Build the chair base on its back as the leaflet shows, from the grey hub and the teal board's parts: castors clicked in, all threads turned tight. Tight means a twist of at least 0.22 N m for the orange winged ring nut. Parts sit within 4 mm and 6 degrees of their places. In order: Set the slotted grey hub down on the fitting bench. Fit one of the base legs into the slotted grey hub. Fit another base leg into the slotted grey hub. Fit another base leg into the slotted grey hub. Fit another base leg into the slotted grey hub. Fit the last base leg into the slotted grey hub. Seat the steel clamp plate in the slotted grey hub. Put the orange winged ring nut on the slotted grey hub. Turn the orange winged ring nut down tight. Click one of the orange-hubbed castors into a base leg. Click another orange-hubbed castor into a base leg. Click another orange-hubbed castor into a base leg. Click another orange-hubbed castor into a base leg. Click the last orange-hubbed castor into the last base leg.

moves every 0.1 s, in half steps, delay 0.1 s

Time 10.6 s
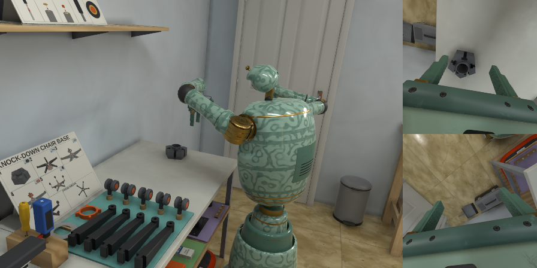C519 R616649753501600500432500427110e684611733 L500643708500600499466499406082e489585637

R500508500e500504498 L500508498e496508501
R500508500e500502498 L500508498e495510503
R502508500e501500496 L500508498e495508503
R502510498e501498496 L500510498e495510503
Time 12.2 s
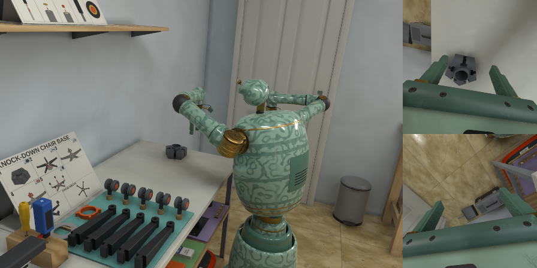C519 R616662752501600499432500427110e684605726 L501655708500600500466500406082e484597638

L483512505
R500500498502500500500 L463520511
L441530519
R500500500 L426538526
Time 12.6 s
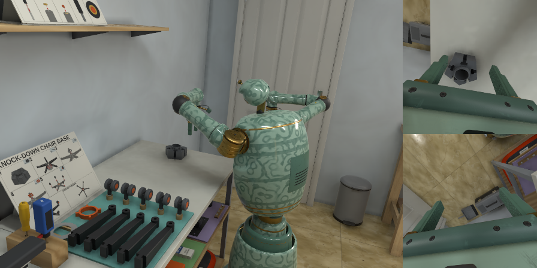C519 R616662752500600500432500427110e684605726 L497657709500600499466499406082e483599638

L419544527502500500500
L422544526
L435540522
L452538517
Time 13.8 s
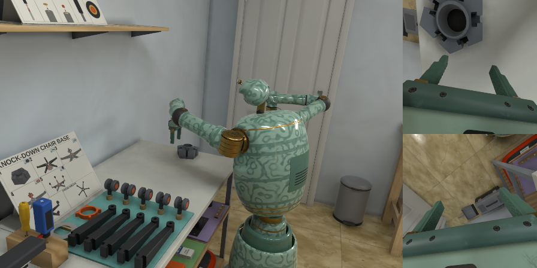C519 R616662752500600500432500427110e684605726 L473675717500600500466500406082e483616645

hold
L516498503
L535496509
L556494515
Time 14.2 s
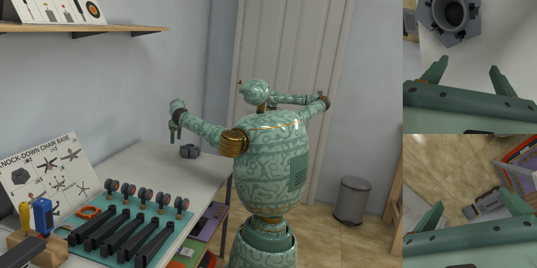C519 R616662752500600500432500427110e684605726 L474675718500600500466500406082e483616646

L568494519
L570494520
L564494518
L550494514500500500500
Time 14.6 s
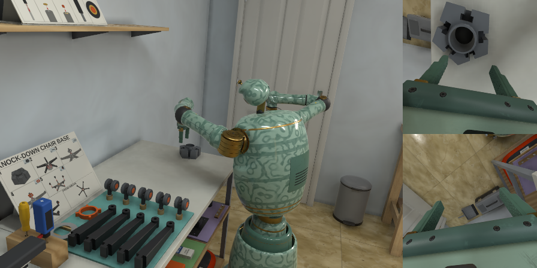C519 R616663753500600500432500427110e684605726 L487674721500600500466500406082e487614649

L535496509
L518498503
L508498502
hold
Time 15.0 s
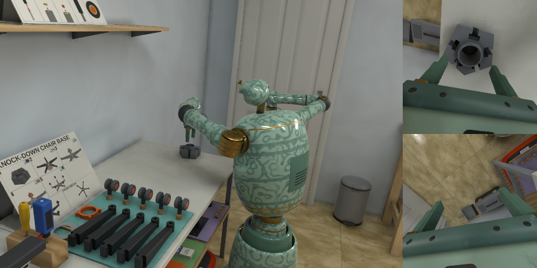C519 R616663753500600500432500427110e684605726 L495673724500600500466500406082e490613652

hold
L498514498
L498530498
L500542498
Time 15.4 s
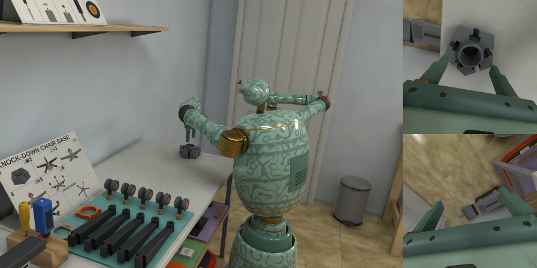C519 R616663752500600500432500427110e684605726 L495674724500600500466500406082e490614652

L502546500e501518504
L502542498
L500530498
L498516498
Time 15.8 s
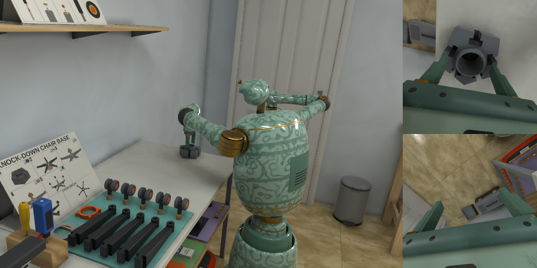C519 R616662753500600500432500427110e684605726 L495683724500600500466500406082e490618652

hold
hold
hold
L502498500500500500460
L502500500500500500460
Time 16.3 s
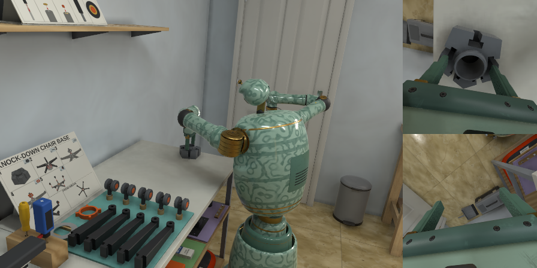C519 R616663752500600500432500427110e684605726 L495686724500600500466500406082e489619652

L500500500500500500460
L500500498500500500490
L500488498500500500490
L499468496500498500490
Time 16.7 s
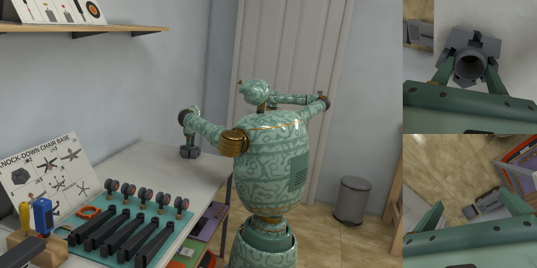C519 R616663752500600500432500427110e684605726 L495686724500600500466500406060e489619653

L492454476500496500500
L484458444500494500500
L472472411500490500500
L464486391500488500500
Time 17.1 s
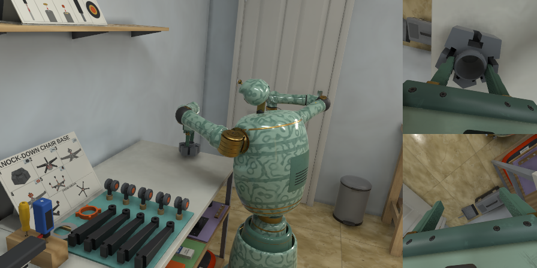C519 R616663753500600500432500427110e684605726 L494679718500600500468500405060e485614647

L462494381500488500500
L463496377498486500500
L465498377498486498500
L462500379498486498500
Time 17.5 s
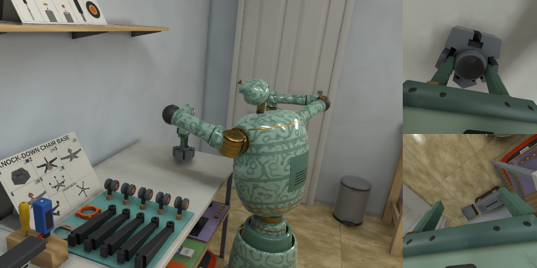C519 R616663753500600500432500427110e684605726 L486677694499600501477500403060e471608624

L462500379498486500500
L463498377498486500500
L466498383498488500500
L468502392498488500500
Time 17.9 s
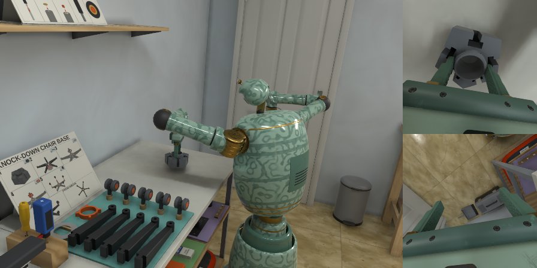C519 R616663753500600500432500427110e684605726 L478678669500600501487501401060e465608599

L471506407498490500500
L476508422498492500500
L484514444500494500500
L490522466500496500500
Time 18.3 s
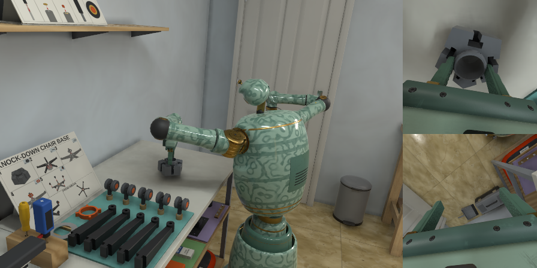C519 R616662752500600500432500427110e684605726 L472679649500600500494500400060e466612578

L495520483
hold
hold
hold
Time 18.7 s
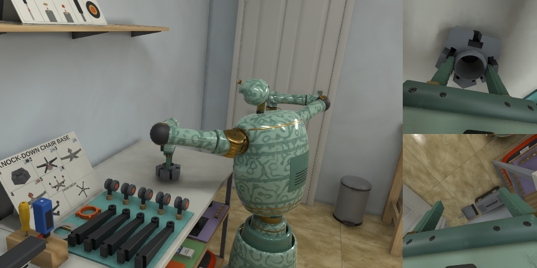C519 R616663752500600500432500427110e684605726 L470683644500600500496500400060e467615573

hold
L500498500
L502502500498500502500
L502506500
L502508498498500500500
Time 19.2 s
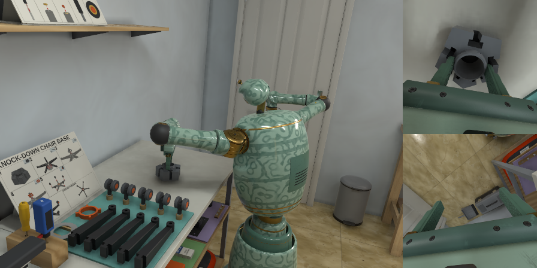C519 R616662752500600500432500427110e684605726 L470684644499600500496500400060e467615574

L500508498
L500508498
L502508500
L502496500
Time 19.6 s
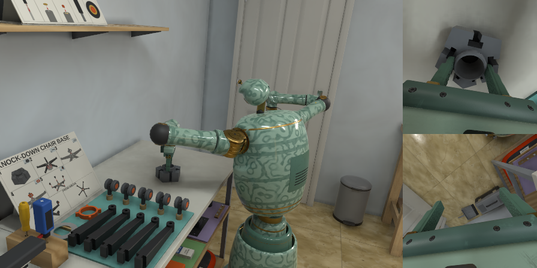C519 R616662752500600500432500427110e684605726 L470686644500600499496499400060e466615574

hold
hold
L500496498
hold
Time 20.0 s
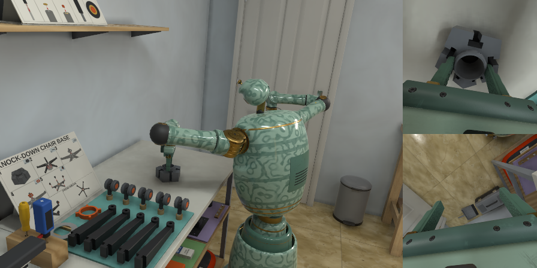C519 R616663753500600500432500427110e684605726 L471685644500600499496499400060e466615574

hold
L502498500500500500515
hold
hold
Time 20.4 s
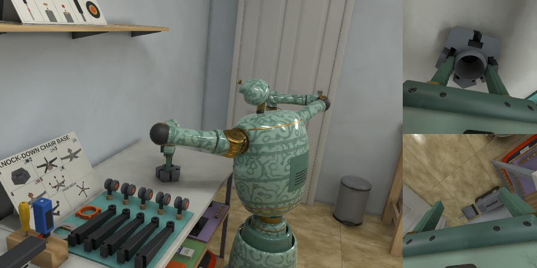C519 R616663752500600500432500427110e684605726 L470685644500600499496499400061e466615574

L500500498
L500490498
L500468500
L500448490500504500500
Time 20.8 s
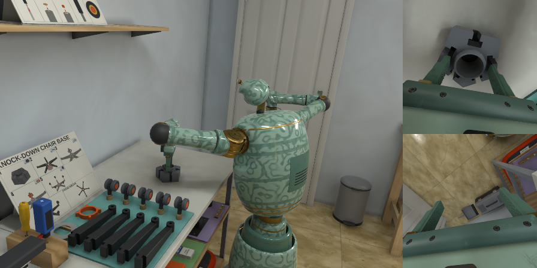C519 R616663752500600500432500427110e684605726 L471684644500600499496499400075e466615574

L499438471500510500500
L501442443500518500500
L498454414500526500500
L498466394498534500500
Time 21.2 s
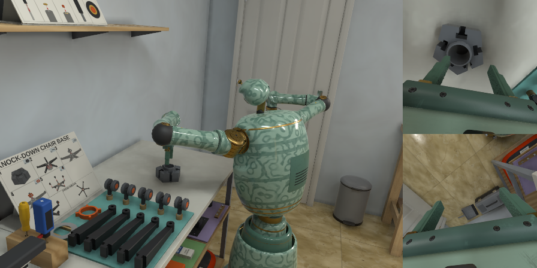C519 R616663753500600500432500427110e684605726 L471672636499600499486499401075e470612566

L498474384498538500500
L499480380498540498500
L499484378498540498500
L499488378498540500500
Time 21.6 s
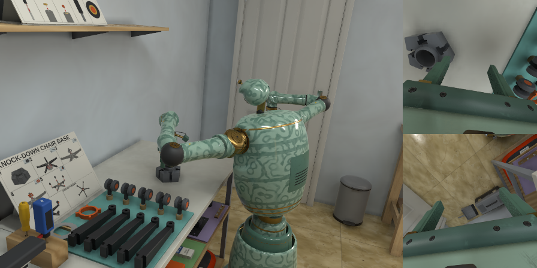C519 R616663752500600500432500427110e684605726 L470666611499600500459500409075e481625544

L497490377498540500500e585558431
L498492375496540499500e592530436
L500494374496540499500e599512440
Re500498500 L500496374496540499500e602502448
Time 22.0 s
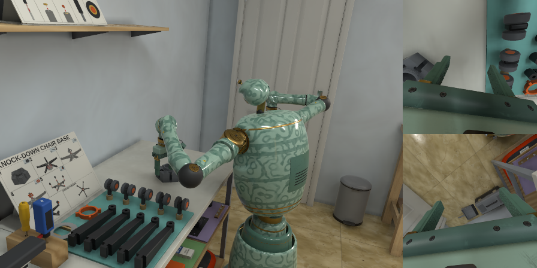C519 R616662752500600500432500427110e684605726 L470664585499600501434500425075e500638528

L498498373496540499500e598496458
L498500373496542499500e592494469
L498500373498542500500e582492477
L498500373498540500500e575492482
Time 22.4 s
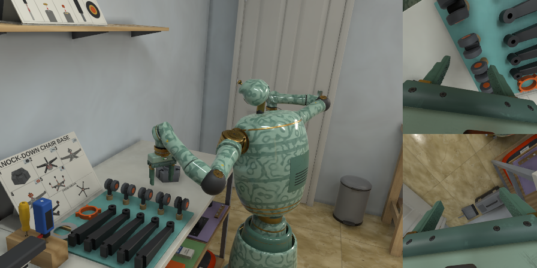C519 R616663752500600500432500427110e684605726 L470664559499600501415500448075e521639519

L501502372498540500500e559492489
L500506374498540500500e548494493
L500510376498540500500e540496495
L500514374498540500500e523498498
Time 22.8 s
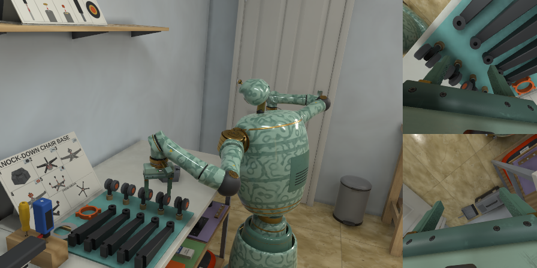C519 R616662752500600500432500427110e684605726 L469665533499600502403500475075e534638517

L500518374498540500500e516500499
L500522376498540500500e502504500
L500524376496538499500e496502501
L501526382496536501500e481510502
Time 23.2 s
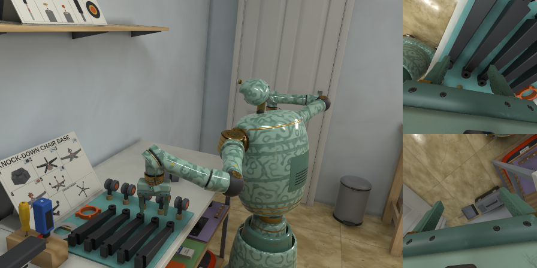C519 R616662752500600500432500427110e684605726 L469669507500600502400500504075e537638516

L498526394498534502500e473516505
L499526410498530500500
L500524427496524499500e464518507
L500526447496518501500e478514506
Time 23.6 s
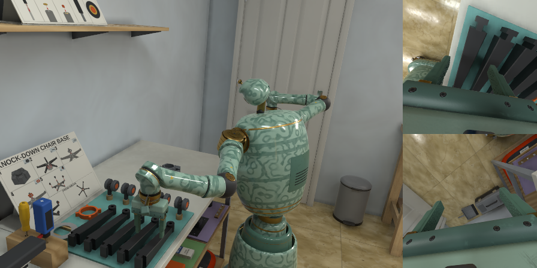C519 R616662752500600500432500427110e684605726 L469675486500600502404500528075e531640517

L502528468498510502500
L501524484
hold
L500502498498500500500
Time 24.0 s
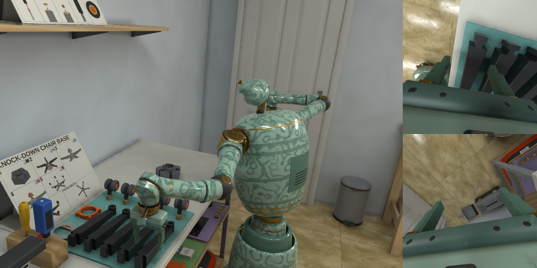C519 R616662752500600500432500427110e684605726 L469680480500600501406499534075e527643518

hold
hold
L500500500500500500481
hold
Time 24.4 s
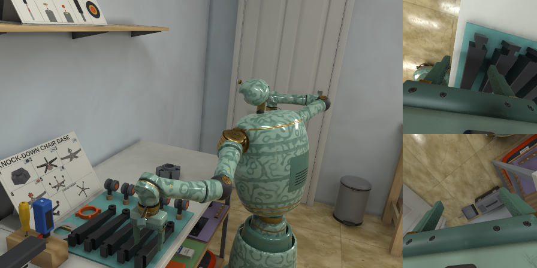C519 R616662752500600500432500427110e684605726 L469680480500600500406500534075e527643519

hold
hold
L497508504
L492522509498502500500
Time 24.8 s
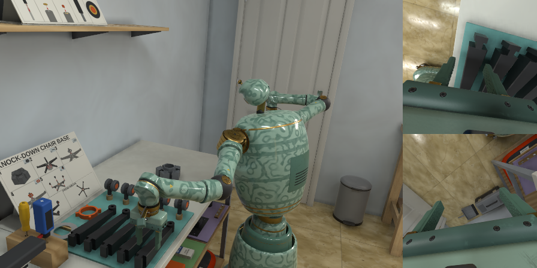C519 R616662752500600500432500427110e684605726 L469681480500600501406500534056e527643519

L492538511
L495550507
L500552502
L502544500
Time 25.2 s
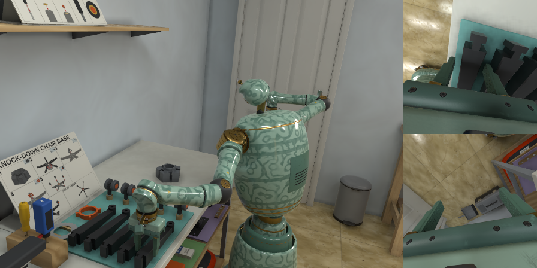C519 R616662752500600500432500427110e684605726 L467689482500600500406501535056e527647520

L502530500
hold
L500502500
hold
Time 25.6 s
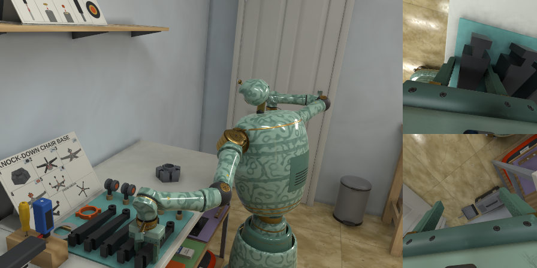C519 R616662752500600500432500427110e684605726 L468695482500600500406500535056e528651520

hold
L500498500500500500460
L500498500500500500460e495508503
L500500500500500500460e497508504
L500500500500500500490
L500488498500500500490
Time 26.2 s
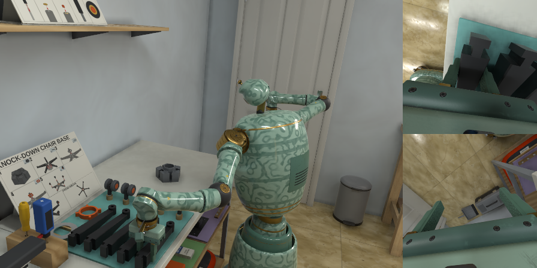C519 R616663752500600500432500427110e684605726 L467695482500600500406500535036e527652521

L500468500500500500490
L501442504500502500500
L502422511500506500500
L501412525500514500500
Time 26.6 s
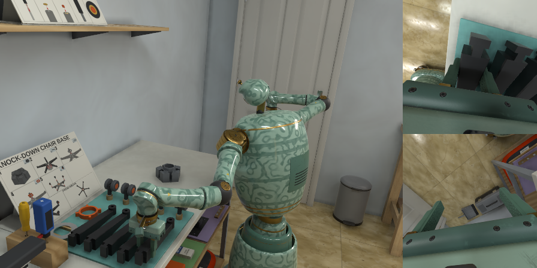C519 R616662752500600500432500427110e684605726 L468688482500600499406500535036e528648520

L503406547500524500500
L504414572502536498500
L506432597502548498500
L507456611502558498500
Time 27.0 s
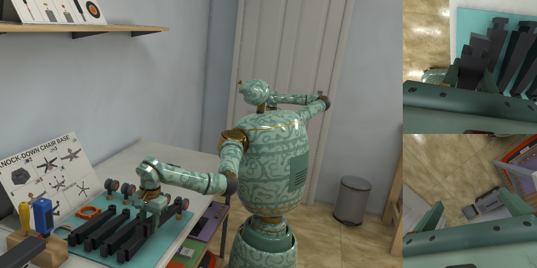C519 R616662752500600500432500427110e684605726 L468670492499600498414500551036e533637517

L509474622504562499500
L508486624505564497500e519476498
L508494626505564497500e504478499
L508498626504564499500
